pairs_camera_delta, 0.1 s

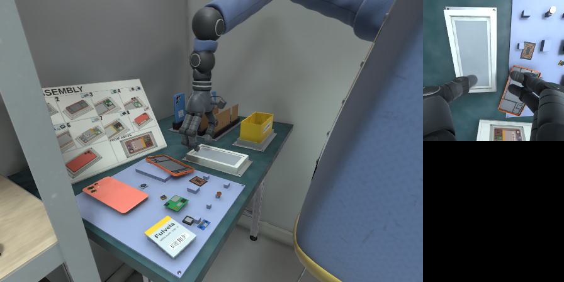R -36 5 718, -4 94 34, -55 27 -79, 64, tips 0 -44 171, 15 42 172, -15 42 172. Camera 366, 1 -92 -39

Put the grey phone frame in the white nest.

position x=-46 y=+9 z=-10 rotation rx=-3.5 ry=+2.5 rz=+2.9 grip=-1 thumb thumb_x=+0 thumb_y=+0 thumb_z=+0 index index_x=+0 index_y=+0 index_z=+0 middle middle_x=+0 middle_y=+0 middle_z=+0
